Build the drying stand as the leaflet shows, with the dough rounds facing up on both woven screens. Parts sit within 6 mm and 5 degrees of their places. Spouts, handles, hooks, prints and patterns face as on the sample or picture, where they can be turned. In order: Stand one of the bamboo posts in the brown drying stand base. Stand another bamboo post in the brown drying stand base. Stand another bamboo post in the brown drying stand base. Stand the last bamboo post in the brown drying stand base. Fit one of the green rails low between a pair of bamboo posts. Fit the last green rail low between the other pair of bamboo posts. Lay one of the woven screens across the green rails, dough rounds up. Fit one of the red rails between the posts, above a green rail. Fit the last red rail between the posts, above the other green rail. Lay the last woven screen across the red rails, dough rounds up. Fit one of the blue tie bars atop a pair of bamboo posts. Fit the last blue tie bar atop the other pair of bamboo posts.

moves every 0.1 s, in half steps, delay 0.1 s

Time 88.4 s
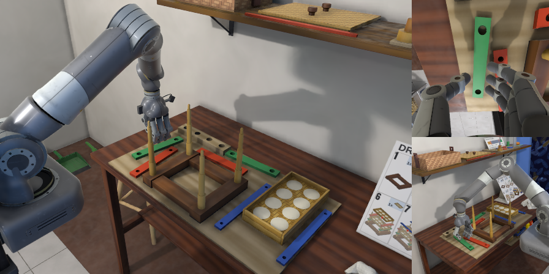C531 R453679541500600500563500423031t500468676i530522678m500522678r470523678e459553459

Rt500504500i500500499m500500499r500499500
R500500500t500505499i500498499m500498499r500498499
Rt500510498i500496499m500496499r500496499
Rt500513495i500494498m500494498r500494498
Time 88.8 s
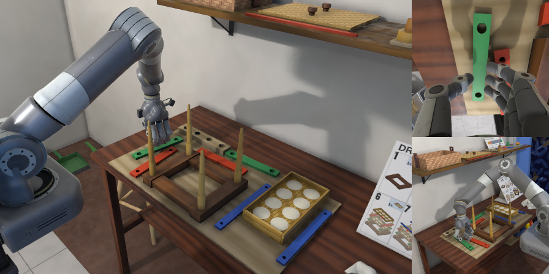C531 R453681541500600500563500422024t500473676i530521678m500521678r470521678e459555460

Rt500501500i500501500m500501500r500501500
R500504500t500497502i500504501m500504501r500504501
R500514500t500494503
R500522500
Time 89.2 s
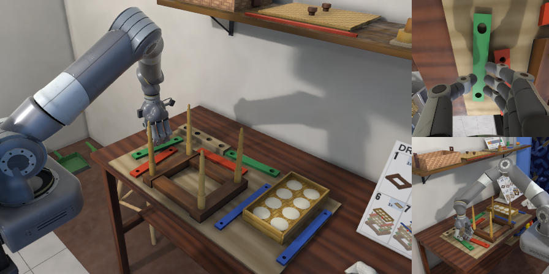C531 R453681541500600500563500422016t500479674i530519677m500519677r470519677e459555460

R500522500
R500516500
hold
hold
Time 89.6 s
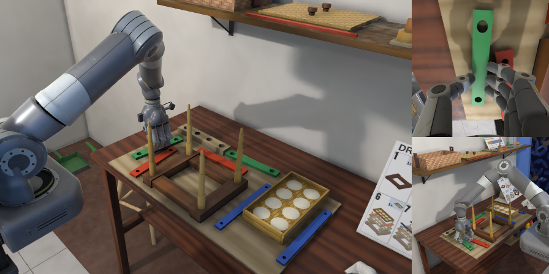C531 R453686541500600500563500422022t500476676i530521678m500521678r470522678e460557462

R499500498t500504500i500497500m500497500r500496500
Ri500496500m500496500
Rt500505500i500496500m500496500r500495500
R500500500t500505500i500496500m500496500r500495500
